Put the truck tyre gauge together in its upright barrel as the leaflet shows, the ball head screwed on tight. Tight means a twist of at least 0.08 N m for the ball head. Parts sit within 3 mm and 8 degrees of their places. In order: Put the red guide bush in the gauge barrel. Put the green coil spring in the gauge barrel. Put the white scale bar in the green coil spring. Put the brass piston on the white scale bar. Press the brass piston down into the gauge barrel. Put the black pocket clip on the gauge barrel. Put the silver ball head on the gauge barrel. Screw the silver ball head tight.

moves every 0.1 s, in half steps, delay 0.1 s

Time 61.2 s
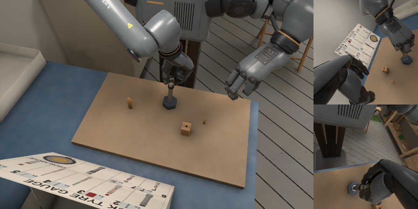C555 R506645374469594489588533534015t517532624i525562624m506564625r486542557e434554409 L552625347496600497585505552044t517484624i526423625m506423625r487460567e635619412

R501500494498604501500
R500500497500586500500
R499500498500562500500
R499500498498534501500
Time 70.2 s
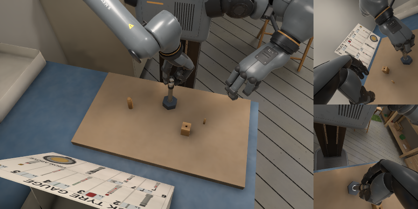C555 R506646374469594489588533534015t516532624i525562624m506564624r486542556e434555409 L552625347496600497585505552044t517484624i526423625m506423625r487460567e635619412

R502500496500606500500
R500500497498588501500
R499500498498562501500
R499500498500532500500
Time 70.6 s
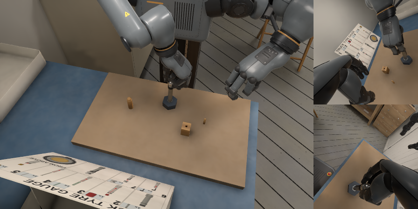C555 R507646374469594514587534464015t516532624i525562624m506564624r486542556e441544419 L552625347496600497585505552044t517484624i526423625m506423625r487460567e635619412

R499500498500510500500
hold
hold
hold
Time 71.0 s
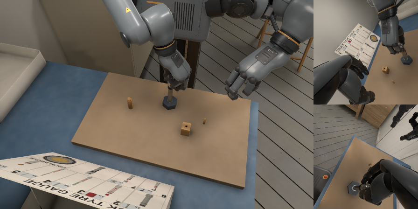C555 R507646373472594518580533451015t516532624i525562624m506564624r486542556e443542421 L552625347496600497585505552044t517484624i526423625m506423625r487460567e635619412

hold
hold
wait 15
R498500501500496500500t502513496i500495499m500493498
R498500501500492500500t501504499i500498499m500498499
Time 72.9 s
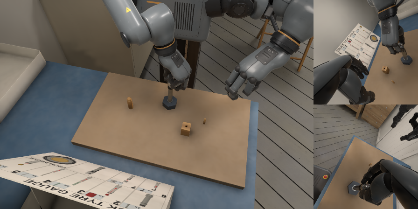C555 R507646374472594518581533451015t516532624i525562624m506564624r486542556e443542421 L552625347496600497585505552044t517484624i526423625m506423625r487460567e635619412

R498500501500490500500t500499500i500501500m500501500
R498500501500484500500t500499500i500501500m500501500
R500500503500468500500t500499500i500502500m500502500
R500500503500450500500t500498500i500502500m500502500
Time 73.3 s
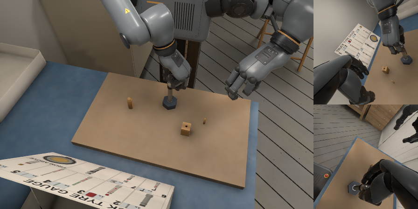C555 R506646374470594515585533458018t517530624i525563624m506565625r486542556e441543420 L552625347496600497585505552044t517484624i526423625m506423625r487460567e635619412

R500500503502426499500t500494500i500505500m500505500r500499502
R498500504500406500500r500499505
R496500505500396500500t500497500m500502500r500499505
R496500505501394502500m500499500r500499506
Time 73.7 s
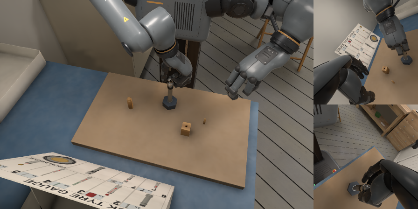C555 R506646374467594498594533507027t517525624i525568624m506570625r487541558e434552412 L552625347496600497585505552044t517484624i526423625m506423625r487460567e635619412

R496500505501394502500r500499505
R495500504500394500500r500499505
R494500502500394500500e515524474
R496500501501394502500
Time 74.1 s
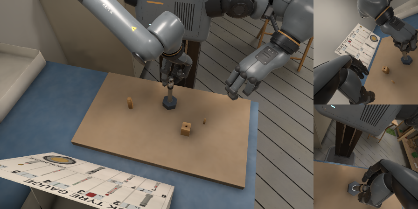C555 R506645374479595475560532573028t517525624i526569624m506569625r487540565e433561404 L552625347496600497585505552044t517484624i526423625m506423625r487460567e635619412

R496500501501396502500
R494502499500396500500
R495500496500394500500e517504490
R495500496498394501500
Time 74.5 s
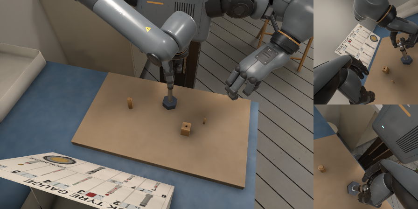C555 R505645374504595468489532594028t517525624i526569624m506569625r487540567e436565400 L552625347496600497585505552044t517484624i526423625m506423625r487460567e635619412

R498500497498396501500
R499500496498394501500
R499500496500394500500e501496502
R499500496500396500500
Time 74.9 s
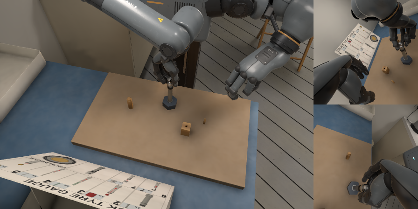C555 R505645373526595480425532557028t517525624i526569624m506569625r487540567e437566398 L552625347496600497585505552044t517484624i526423625m506423625r487460567e635619412

R501500494498396501500
R501500494498394501500
R504500495500394500500e477502509
R505500496500396500500
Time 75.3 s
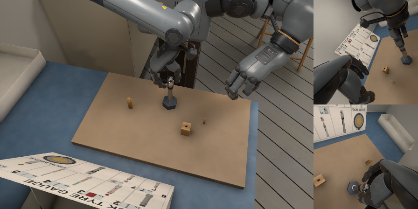C555 R505646372532595505406532486028t517525624i526569624m506569625r487540567e435566399 L552625347496600497585505552044t517484624i526423625m506423625r487460567e635619412

R505498496500394500500
R504498499500394500500
R504500499500394500500e461516511
R506500501500400500500
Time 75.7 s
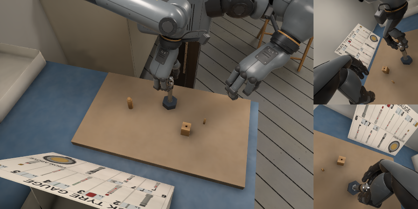C555 R506645372519595527445532423028t517525624i526569624m506569625r487540567e428568401 L552625347496600497585505552044t517484624i526423625m506423625r487460567e635619412

R504500502500416500500
R503500500499438498500
R501500502499468498500
R500500500500490500500
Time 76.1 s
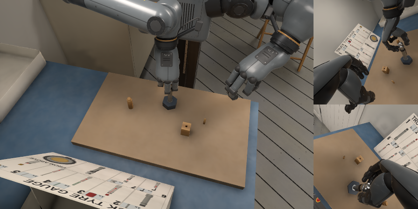C555 R506645373499595532501532405028t517525624i526569624m506569625r487540567e421573403 L552625347496600497585505552044t517484624i526423625m506423625r487460567e635619412

hold
hold
R501500502500494500500t500504500i500499501m500497500
R501500502500488500500t500506500i500497501m500495500
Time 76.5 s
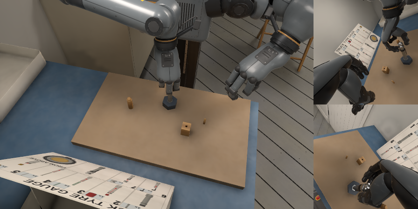C555 R507645372498595532505532406028t517525624i526569624m506569625r487540567e421573403 L552625347496600497585505552044t517484624i526423625m506423625r487460567e635619412

R501500502502488499500i500496500m500495500
R500500500502492499500t500505500i499494500m500495500
R500500500500494500500t500501500i499494500m500499500
R500500500500496500500i499495500
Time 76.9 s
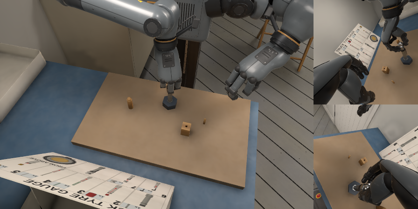C555 R507645373496594533513533406019t517529624i525565625m506565625r487540567e420574403 L552625347496600497585505552044t517484624i526423625m506423625r487460567e635619412

Rt500502499i500498499m500498499
R500500500500506500500t501510497i500497498m500495498r500500499
R498500501500524500500t501516496i500494498m500492497r500500497
R497500500500546500500e517480500
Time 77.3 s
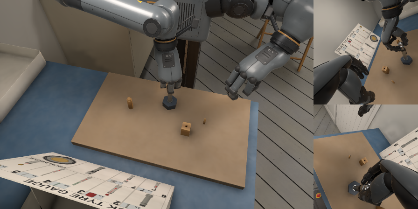C555 R507645373496594532513533406017t517529624i525562625m506564625r487540567e420574402 L552625347496600497585505552044t517484624i526423625m506423625r487460567e635619412

R496500501500574500500t501514496r500500497
R496500501500598500500r500500497
R494500502501610502500t502515495i499493498m500491497r500500497e544472492
R494500502501612502500t502517494i499492497r500500497
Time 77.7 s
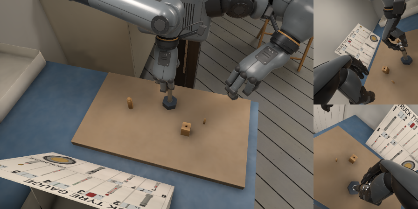C555 R506645372513594530464533413015t516531624i525562625m506564625r487540563e425570402 L552625347496600497585505552044t517484624i526423625m506423625r487460567e635619412

R495500504500612500500t502519494i499491497m500490496r500500497
R495500504500610500500e536488491
R496500505500610500500r500501498
R498500507500610500500r500501498
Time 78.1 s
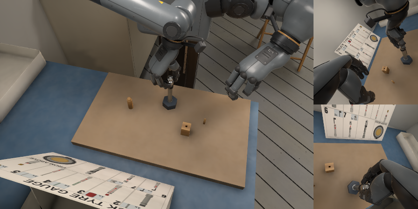C555 R506645372531595511411533469015t516532623i525561624m506564625r487540559e433566400 L552625347496600497585505552044t517484624i526423625m506423625r487460567e635619412

R499500506500612500500e520500493
R499500506502612499500
R502500506502612499500t503518494r500501499
R502500506500612500500e501496502
